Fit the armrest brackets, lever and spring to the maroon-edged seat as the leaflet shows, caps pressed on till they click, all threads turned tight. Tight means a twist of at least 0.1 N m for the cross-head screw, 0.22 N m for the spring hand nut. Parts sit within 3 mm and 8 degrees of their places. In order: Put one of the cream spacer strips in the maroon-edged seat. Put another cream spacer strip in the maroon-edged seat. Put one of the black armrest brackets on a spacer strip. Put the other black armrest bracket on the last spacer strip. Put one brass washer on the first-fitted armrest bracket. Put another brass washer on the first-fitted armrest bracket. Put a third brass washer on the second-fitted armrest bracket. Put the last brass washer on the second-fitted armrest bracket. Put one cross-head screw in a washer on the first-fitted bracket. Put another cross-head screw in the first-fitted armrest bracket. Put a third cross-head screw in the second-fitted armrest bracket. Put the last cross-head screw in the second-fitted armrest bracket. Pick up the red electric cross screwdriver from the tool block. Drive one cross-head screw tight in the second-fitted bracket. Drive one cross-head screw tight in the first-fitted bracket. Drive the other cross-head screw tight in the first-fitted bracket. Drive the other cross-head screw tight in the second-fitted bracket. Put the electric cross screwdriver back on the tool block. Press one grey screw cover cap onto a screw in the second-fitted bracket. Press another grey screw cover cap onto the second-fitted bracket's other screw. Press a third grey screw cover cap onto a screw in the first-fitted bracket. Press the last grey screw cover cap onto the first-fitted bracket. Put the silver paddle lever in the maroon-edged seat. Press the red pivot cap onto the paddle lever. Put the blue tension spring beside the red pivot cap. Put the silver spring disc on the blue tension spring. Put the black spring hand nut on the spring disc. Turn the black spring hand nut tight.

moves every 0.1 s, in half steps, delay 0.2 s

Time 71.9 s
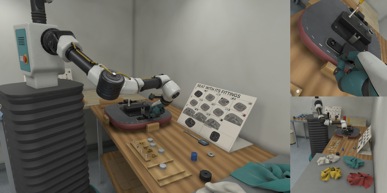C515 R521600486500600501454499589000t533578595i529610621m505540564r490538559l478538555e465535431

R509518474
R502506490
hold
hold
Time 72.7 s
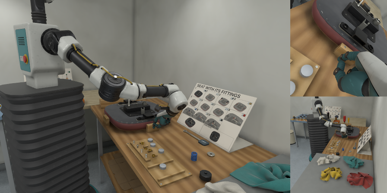C515 R525607477500600500454500589000t533578595i529610621m505540564r490538559l478538555e466537434

B474484501
B469481500
B466479500
B466479501
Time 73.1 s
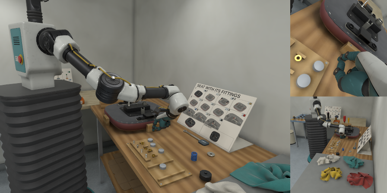C515 R523607464500600500454500589000t533578595i529610621m505540564r490538559l478538555e464537421

B467480501
B470481501
B475484500
B481488500
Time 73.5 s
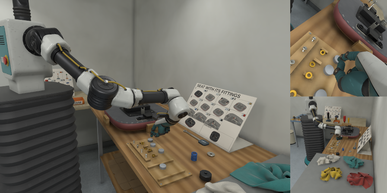C515 R520607448500600500454500589000t533578595i529610621m505540564r490538559l478538555e462537405

B488493500
hold
hold
hold
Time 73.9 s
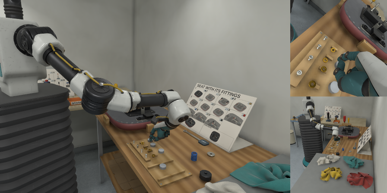C515 R519607441500600500454500589000t533578595i529610621m505540564r490538559l478538555e461537398

hold
hold
hold
hold
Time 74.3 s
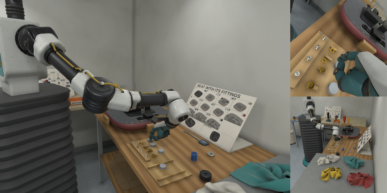C515 R520607442500600500454500589000t533578595i529610621m505540564r490538559l478538555e461537399

hold
R490502498
R482510496
R472524490
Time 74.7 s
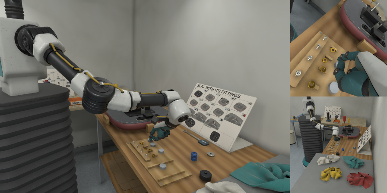C515 R519607441500600500454500589000t533578595i529610621m505540564r490538559l478538555e461537398

R466530488
R474530491500502500500
R486524497
R495518502
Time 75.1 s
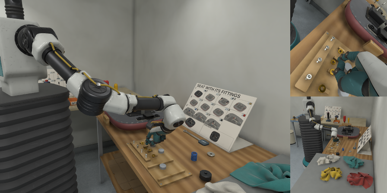C515 R514613439500600500454500589000t533578595i529610621m505540564r490538559l478538555e458538394

R497510503
R497504501
hold
hold
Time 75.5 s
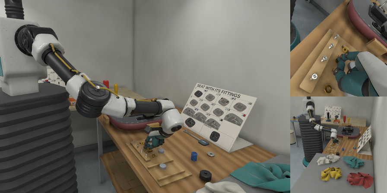C515 R513616439500600500455500589000t533578595i529610621m505540564r490538559l478538555e457540396

hold
R502496501
R508496501
R515496499
R519496500499500497500
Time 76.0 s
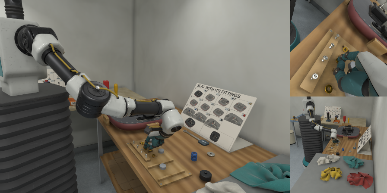C515 R514616439499600500455500589000t533578595i529610621m505540564r490538559l478538555e457540397

R517496500
R510496502
R504486501
R503474503i499499500
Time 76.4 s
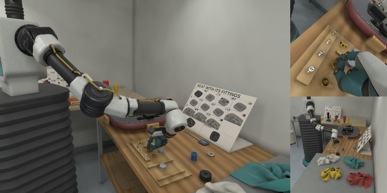C515 R518616439500600500455500589000t533578595i529611621m505540564r490538559l478538555e459541401

R512462509
R520456516
R524458517
R517468512
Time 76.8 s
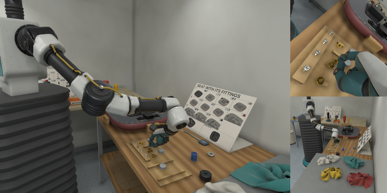C515 R520611440500600500455500589000t533578595i528609621m505540564r490538559l478538555e461539402

R508480507
hold
hold
hold
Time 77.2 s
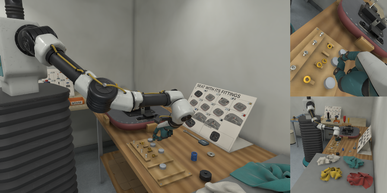C515 R523606442500600500455500589000t533578595i528609621m505540564r490538559l478538555e463538404

R490496511
R480494525
R465494543
R456492552
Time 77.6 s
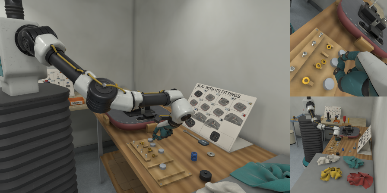C515 R522606444501600500455501589000t533578595i528609621m505540564r490538559l478538555e462539403

R460494547
R473494535502500501500
R485496518
hold
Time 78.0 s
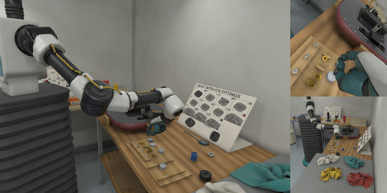C515 R515606453501600500455501589000t533578595i528609621m505540564r490538559l478538555e459540400

hold
hold
R497496501
hold
R492504497
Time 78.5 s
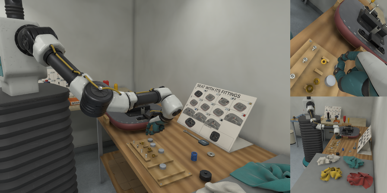C515 R515606454500600500455500589000t533578595i528609621m505540564r490538559l478538555e459541400

R484514492
R474526484
R469534480
R478534486
R489528494
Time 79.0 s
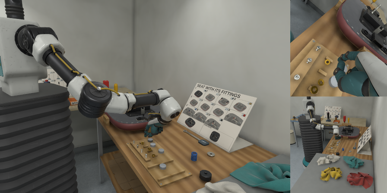C515 R511610452500600500455500589000t533578595i528609621m505540564r490538559l478538555e456541396

R496520501
R497512501
R497510501
hold
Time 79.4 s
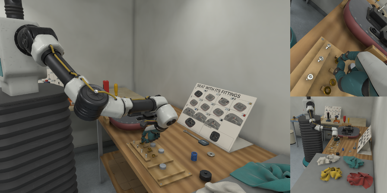C515 R509615451500600501454499589000t533578595i529610621m505540564r490538559l478538555e455543397

R497508501496500499500i500499501
hold
R497506503i501498501
R497506503
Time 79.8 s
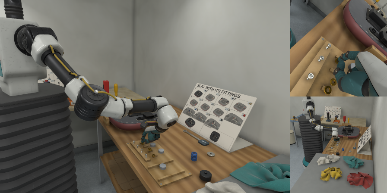C515 R509615450499600502454498589000t533578595i528611621m505540564r490538559l478538555e455543398

R501506503
R508506501
R513506500
R516504502i498496501
R518498502i499499500
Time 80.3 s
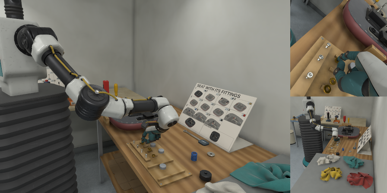C515 R511616450499600502454498589000t533578595i530611621m505540564r490538559l478538555e456544400

R517496500i499500500
R510496502
R506490502i500501500
R502480501
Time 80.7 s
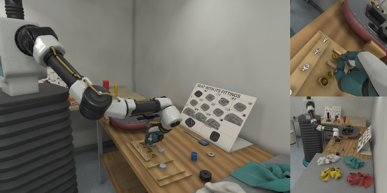C515 R514617450500600500454500589000t533578595i529609621m505540564r490538559l478538555e457545404

R507468505
R515458512
R521456518
R522462516
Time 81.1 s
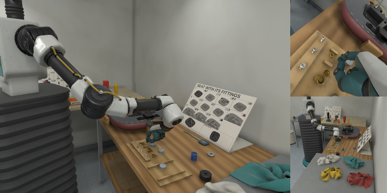C515 R516613451500600500454500589000t533578595i529610621m505540564r490538559l478538555e459543404

R513476511
R504486506
hold
hold
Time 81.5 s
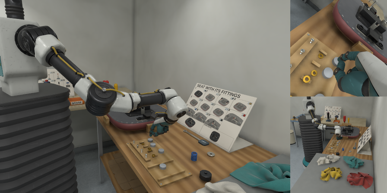C515 R520607454500600500454500589000t533578595i529610621m505540564r490538559l478538555e461542407

hold
R501496492
R504496478
R508496460
R508498450
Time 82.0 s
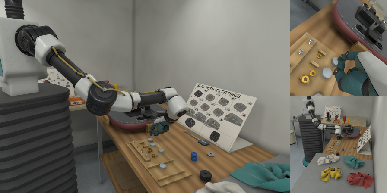C515 R520606453500600500454500589000t533578595i529610621m505540564r490538559l478538555e461541406

R508498454
R505496468
R501494485
hold
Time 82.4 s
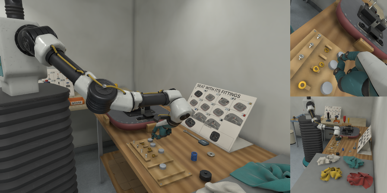C515 R523607444500600500454500589000t533578595i529610621m505540564r490538559l478538555e462539404

hold
hold
R491504497
R484514492
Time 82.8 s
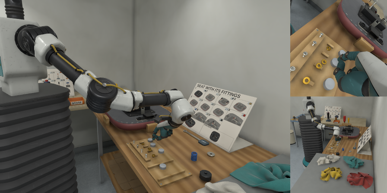C515 R523606443500600500454500589000t533578595i529610621m505540564r490538559l478538555e462538403

R475524487
R469530485
R476530489
R487526495
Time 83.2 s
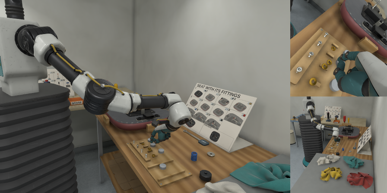C515 R519611440500600500454500589000t533578595i529610621m505540564r490538559l478538555e460539400

R496518501
R497512503
R497504503
hold
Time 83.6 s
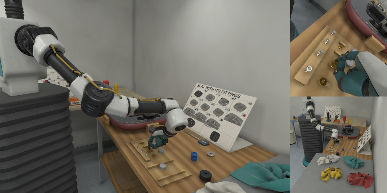C515 R518616440500600500454500589000t533578595i529610621m505540564r490538559l478538555e459541402

hold
R500498500
R504498499
R510496502i500499500
R512496502
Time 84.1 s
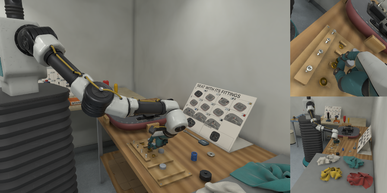C515 R518617440500600500454500589000t533578595i529610621m505540564r490538559l478538555e459542403

R510496502
R506496502
R502486501
R501474503
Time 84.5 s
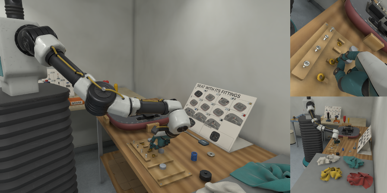C515 R521617440500600500454500589000t533578595i529610621m505540564r490538559l478538555e461542406

R511462506
R521454514
R524456515
R517468511
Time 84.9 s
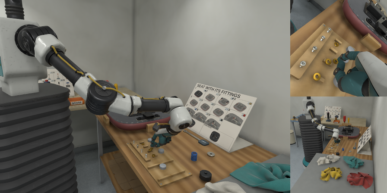C515 R523612441500600500454500589000t533578595i529610621m505540564r490538559l478538555e463540407

R508482507
hold
hold
hold
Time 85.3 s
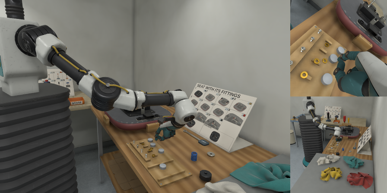C515 R526607443500600500454500589000t533578595i529610621m505540564r490538559l478538555e465538409

hold
R488496510
R475496521
R457496536
R444494548
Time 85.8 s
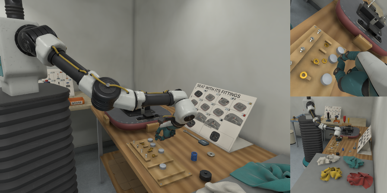C515 R525607444500600500454500589000t533578595i529610621m505540564r490538559l478538555e463539407

R450494544
R466496530
R482498515
hold
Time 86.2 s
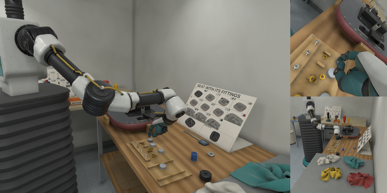C515 R516606452500600500454501589000t533578595i529610621m505540564r490538559l478538555e459541401

hold
R497496501
hold
R494500500
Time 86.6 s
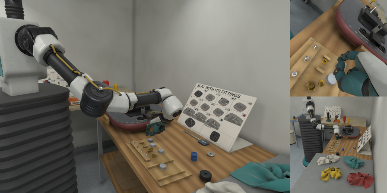C515 R515607453500600500454500589000t533578595i529610621m505540564r490538559l478538555e459541400

R489508494
R481518489
R474528484
R474532484
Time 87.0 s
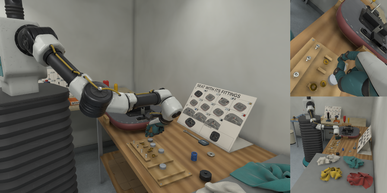C515 R513609452500600500454500589000t533578595i529610621m505540564r490538559l478538555e458541399

R483530489
R492522497
R497514501
R499506502
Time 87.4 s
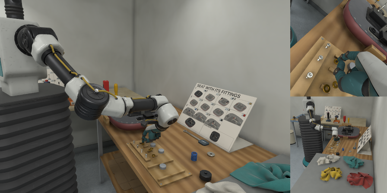C515 R510615450500600500454500589000t533578595i529610621m505540564r490538559l478538555e455543397

hold
hold
hold
R498498499
R498500499
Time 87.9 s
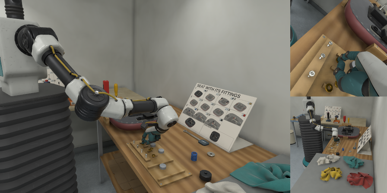C515 R510616450500600500454500589000t533578595i529610621m505540564r490538559l478538555e455544398

R502500501
R506498502i500500501
R512498502
R516498502i499499501
R518498502
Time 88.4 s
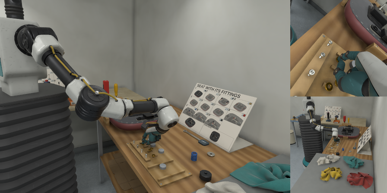C515 R511617450500600500454500589000t533578595i529611621m505540564r490538559l478538555e456544400

R518498502
R518498502i499498500
R518498502
R514498503i499498500
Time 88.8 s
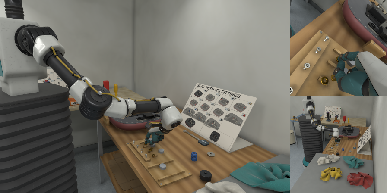C515 R515617450500600500454499589000t533578595i529612621m505540564r490538559l478538555e458545406

R509496503i499498501
R504486501i499497501
R503474503
R510460508i500499500
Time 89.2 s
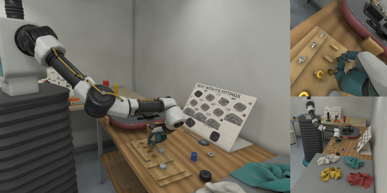C515 R518617451500600500454500589000t533578595i529611621m505540564r490538559l478538555e459545409

R519454518i501501500
R521456518
R516466514
R508480507
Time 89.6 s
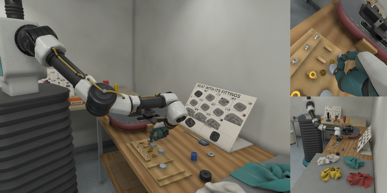C515 R521609453500600500454500589000t533578595i529609621m505540564r490538559l478538555e462543410

hold
hold
hold
Rt500498502i499500500
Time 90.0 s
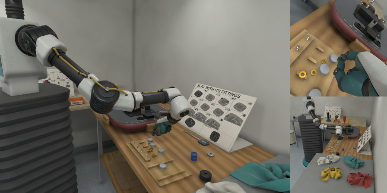C515 R523606454500600500454500589000t533578595i529609622m505540564r490538559l478538555e463542411

Rt499484516i496499501m500500502
Rt494458529i491498502m500501505r500500502l501500501
Rt489433527i489497502m501501506r501501503l501501503
Rt487434513i492496501m501502507r500502506
Rt488452500i495497501l501500502
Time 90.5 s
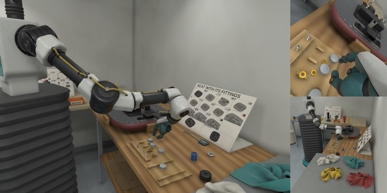C515 R523607454500600500454500589022t528538624i520608623m506541569r490538560l478538556e463542411

Rt492475496i498499500m500502504r500501503l500500502
Rt496488497
Rm500501501r500501501
Rl500501501
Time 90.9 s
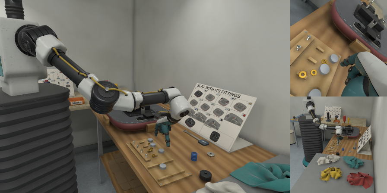C515 R523607454500600500454500589070t515490623i515605624m506543574r490540565l478538559e463542411

hold
R496496499t500508502i500493502
R491498488500496500500t500516501i500482498l501500500
R487498472500492500500t500515499i500484497
R477500447500484500500t500511495i500488490
R466502428500478500500t500509490i501488485
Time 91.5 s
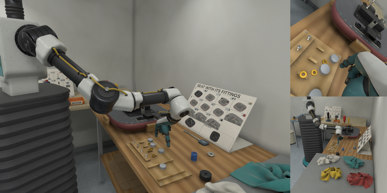C515 R522607452500600500453500588053t515500625i515591624m506544574r490540566l479539560e462542409

R468502431500480500500t501511485i501489488
R477500451500486500500t501511487i501490493
R487498476t501512492i501491498
Rt501509497i501495499
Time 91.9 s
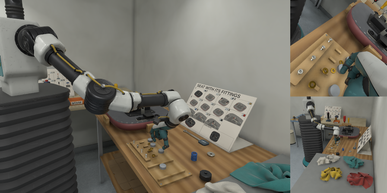C515 R517608440500600500442500581030t516514611i516575609m506544574r490540566l479539560e461538399

Rt500504499i500495500
Ri500497500
hold
Rt500502500i500499500
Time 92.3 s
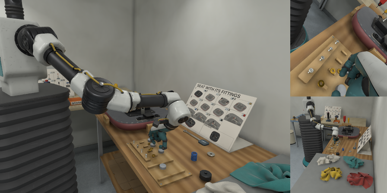C515 R516608438500600500440500580017t517524606i517568608m506544574r490540566l479539560e461537399

Rt501504500
Rt500501500i500498500
Ri500499500
R494500498t500503499i500496499m500500499r500500499l500500499
